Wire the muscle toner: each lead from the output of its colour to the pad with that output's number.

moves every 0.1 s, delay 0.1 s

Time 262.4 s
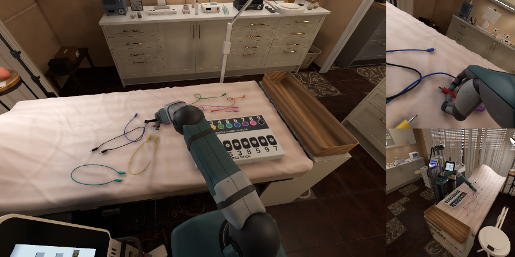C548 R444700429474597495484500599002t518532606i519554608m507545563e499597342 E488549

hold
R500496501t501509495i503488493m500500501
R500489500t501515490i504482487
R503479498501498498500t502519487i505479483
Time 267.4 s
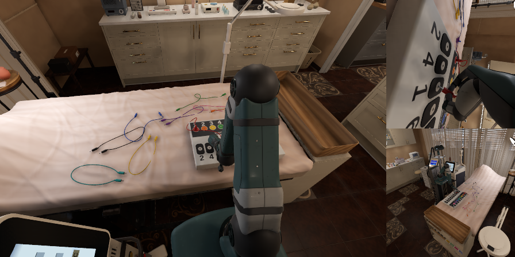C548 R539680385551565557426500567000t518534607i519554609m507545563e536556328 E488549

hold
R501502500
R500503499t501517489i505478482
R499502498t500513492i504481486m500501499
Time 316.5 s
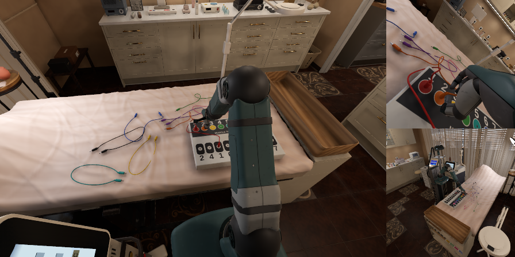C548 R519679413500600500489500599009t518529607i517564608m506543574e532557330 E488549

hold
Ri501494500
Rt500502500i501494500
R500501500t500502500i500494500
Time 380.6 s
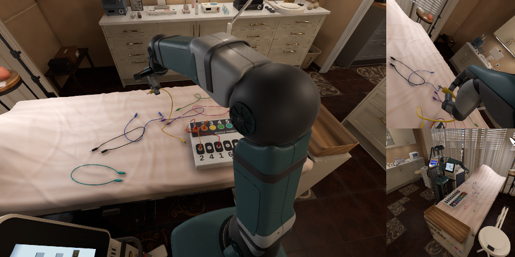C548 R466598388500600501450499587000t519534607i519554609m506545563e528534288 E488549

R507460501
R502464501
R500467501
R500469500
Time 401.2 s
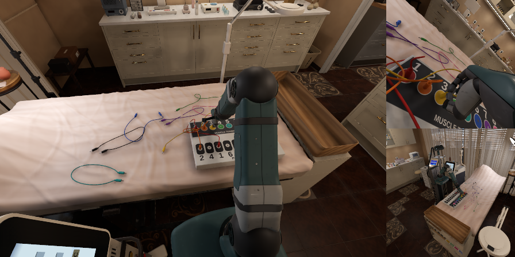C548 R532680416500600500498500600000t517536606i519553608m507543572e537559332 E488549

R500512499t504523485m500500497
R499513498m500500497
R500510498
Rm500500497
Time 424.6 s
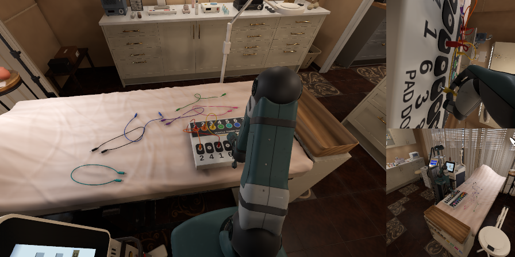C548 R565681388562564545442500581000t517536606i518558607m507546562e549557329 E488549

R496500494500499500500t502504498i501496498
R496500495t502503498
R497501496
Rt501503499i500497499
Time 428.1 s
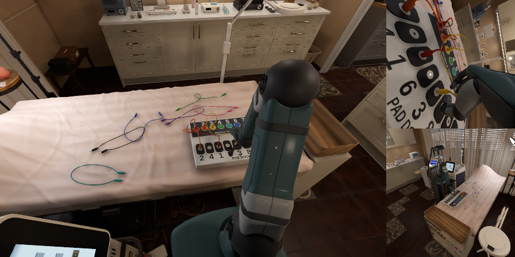C548 R563678385540590514468500595009t518530606i518565608m506544574e548548318 E488549

R500499500497513511500
R500499500498513511500
R501499500499514511500
R501499500499514511500
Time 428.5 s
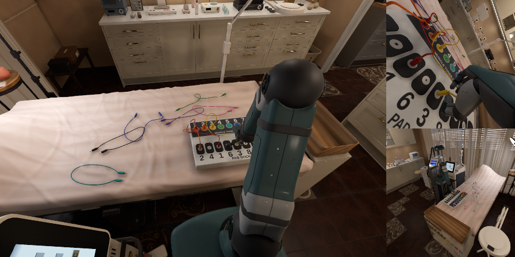C548 R563678384526597503488500599009t518530606i518565608m506544574e548547317 E488549

R501499500500514511500
R501500500501514510500
R501500500501513510500
R500500499501512508500
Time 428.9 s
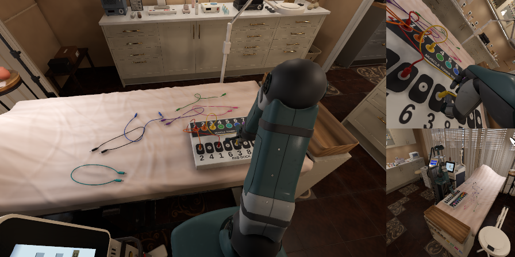C548 R562678384510599499509500600009t518530606i518565608m506544574e549547317 E488549

R500499499501509507500
R500500500501505504500
hold
R500500500500500500500
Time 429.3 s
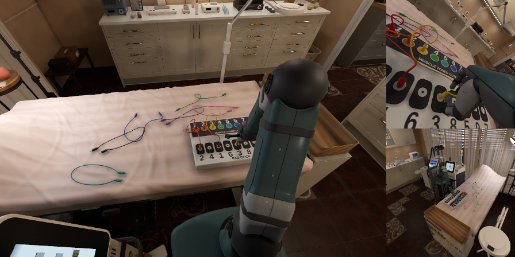C548 R562678384500600500523500597009t518530606i518565608m506544574e550547316 E488549

hold
Rt500504500i500495500
hold
R499500500t500504500i501495500
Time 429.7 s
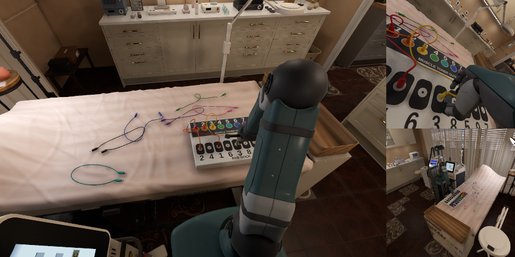C548 R562678384500600500523500597008t518531606i518564608m506544574e550547316 E488549

Ri501495500
Rt500502500i501495500
Rt500502500i500495500
R500501500t500503500i500495500
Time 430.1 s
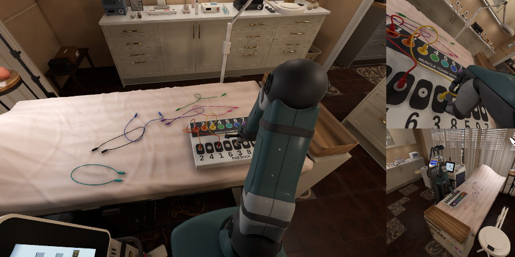C548 R562678384500600500523500597001t517534607i519557608m506544574e549547316 E488549

R500503500t500503500i500500499
R501504500t500504500i500500499
R501505499t501501499i501496498
R502505499t501502498i501494498m500500498
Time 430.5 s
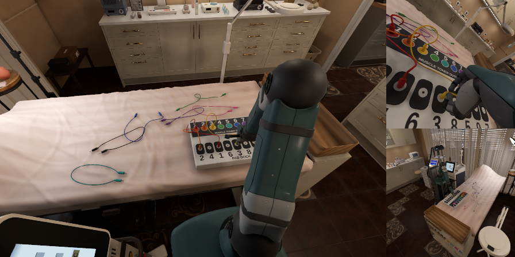C548 R562678384500600500523500597000t517536607i519557608m506544574e550547317 E488549

R501506499499500500500
R500507499t500503498i501494497m500500497
R500507499i501494497
R500508498t500503499i501493497m500499498
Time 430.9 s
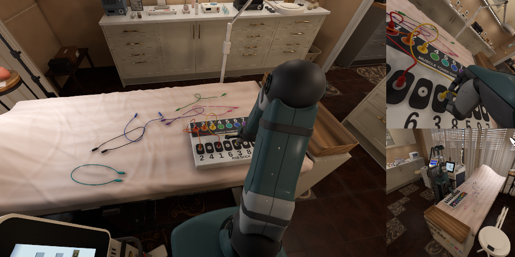C548 R562680384500600500523500597000t518537604i519555608m506544572e550548318 E488549

R500509498t500504500
R500510497i501493497
Rt501505500i501492497m500500499
R500506498t501506499i501492496
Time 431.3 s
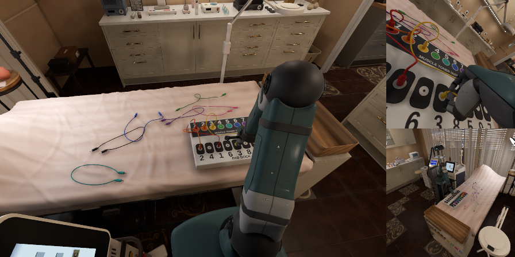C548 R562681384500600500523500597000t517536604i519554607m506544570e550549319 E488549

Ri502492496m500500498
Rt502507498i502491495
hold
R500503499t501503500i500496497m500500501
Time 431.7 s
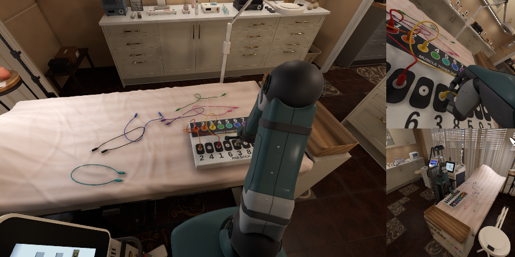C548 R562681384500600500523500597000t517536604i521554607m506544569e550549319 E488549

R500501500t500495502i498506499m500500503
R500501500t500491503i497513500m500500505
Rt500489503i498515501
R500500500i498509501
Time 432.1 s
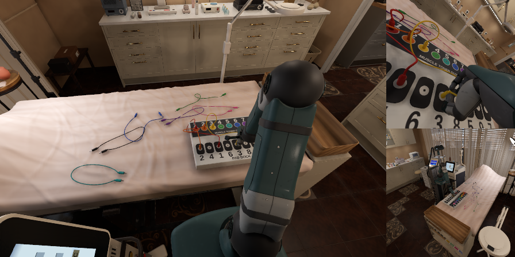C548 R562681384500600500523500597008t517530606i518563607m506544573e550549319 E488549

R500498500
R500497500t500499500
R500495500
R500491499
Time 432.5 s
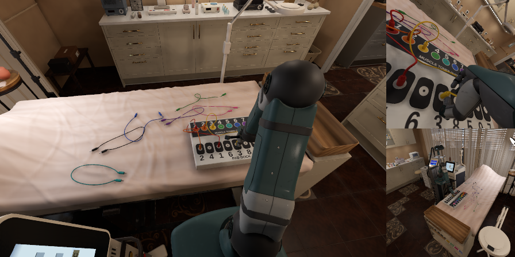C548 R562680384500600499523500597016t517525607i517569608m506544574e550548318 E488549

R500486500500499499500
R497481503500497498500
R494477506500494497500
R489474511499490495500
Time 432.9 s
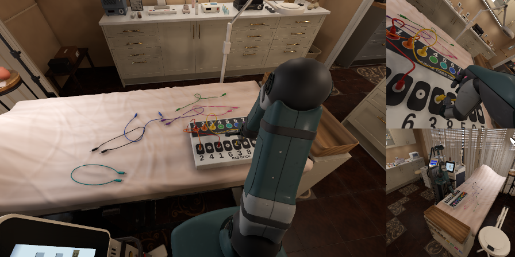C548 R561674385502600500520500598016t517525607i517569608m506544574e549545314 E488549

R484474516499486494500
R478480521499484493500
R472489525500484493500
R469496529500484494500
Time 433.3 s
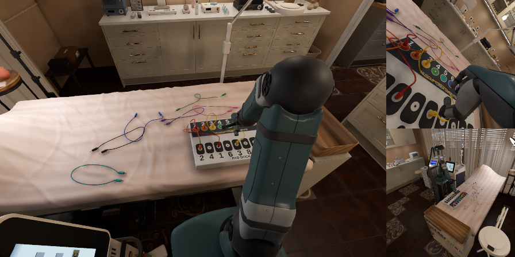C548 R554664393512599500499500600016t517525607i517569608m506544574e545542309 E488549

R467499531501483494500
R465500532502483493500
R463500533502483493500
R462500533502484494500
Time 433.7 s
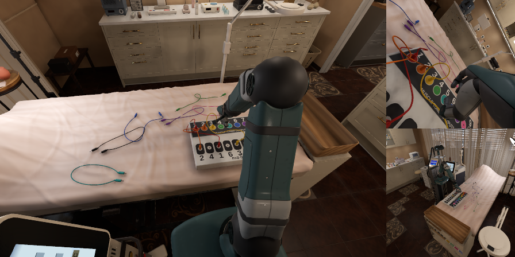C548 R541663406521598505474500596016t517525607i517569608m506544574e540545316 E488549

R462500534503484494500
R462500535504484493500
R461501535504485493500
R461501535504486494500
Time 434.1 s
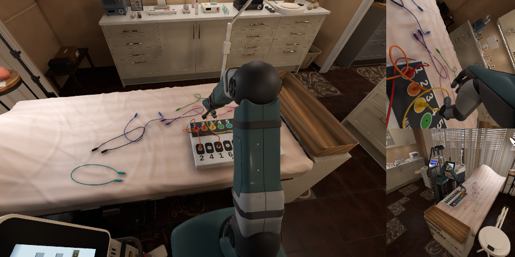C548 R525663422529594515451501587016t517525607i517569608m506544574e534552324 E488549

R460500535505486494500
R460500535506486494500
R461500535506487494500
R462500535506488495500
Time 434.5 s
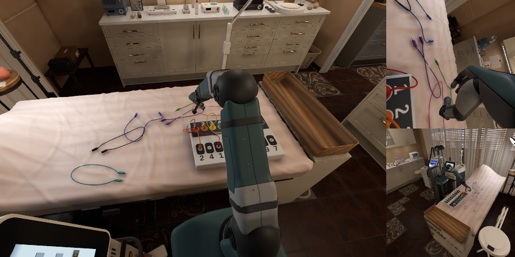C548 R509663437533590528434501575016t517525607i517569608m506544574e527561332 E488549

R462500535506489495500
R461500534506489495500
R462502534507490496500
R465510533507491496500
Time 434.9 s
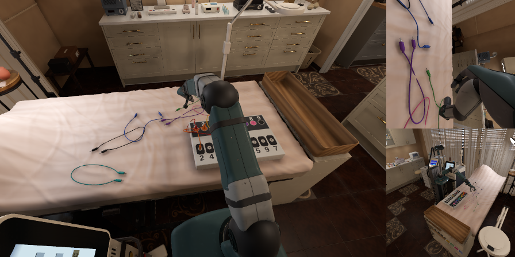C548 R492663453535585541423501563016t517525607i517569608m506544574e520573340 E488549

R469522529506492496500
R477536521505494497500
R486545512504496498500
R491545507504497499500
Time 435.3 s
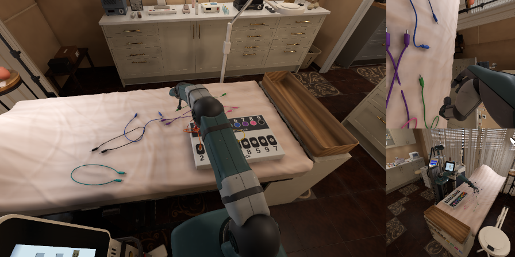C548 R481674464534579550416501555016t517525607i517569608m506544574e514592347 E488549

R493540505503498499500
R495531504
R497522503502499500500
R498512501
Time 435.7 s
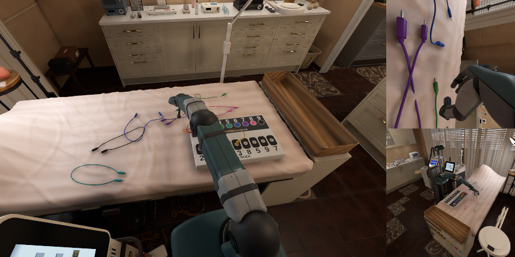C548 R479690467534577554415501552016t517525607i517569608m506544574e512608350 E488549

R499504500
hold
hold
R499506501
R498513501
